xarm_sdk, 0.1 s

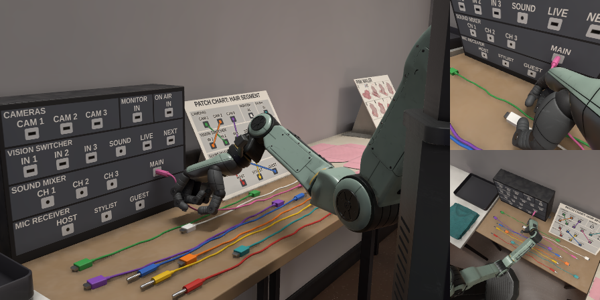R 419 480 814, -44 19 -88, 33 94 4, 14, tips 22 33 129, 23 79 131, 8 53 89, -13 48 80. Base. Camera -597 242 1205, 96 15 -22, 16 -99 0
arm.set_servo_cartesian([418.5, 479.5, 814.5, 177.4, -28.2, 162.2])
arm.set_gripper_position(100)
arm.move_thumb(22.5, 33.4, 129.0)
arm.move_index(23.2, 79.5, 130.8)
arm.move_middle(8.1, 52.7, 89.3)
arm.move_ring(-13.4, 48.4, 79.7)
base.move(0.0, 0.0, 0.0)

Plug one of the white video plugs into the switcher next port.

arm.set_servo_cartesian([418.3, 479.5, 814.6, 177.5, -28.1, 162.3])
arm.set_gripper_position(97)
arm.move_thumb(22.6, 33.2, 129.1)
arm.move_index(23.4, 79.2, 130.7)
arm.move_middle(8.1, 52.3, 88.9)
arm.move_ring(-13.4, 48.1, 79.6)
base.move(0.1, 0.0, 0.0)
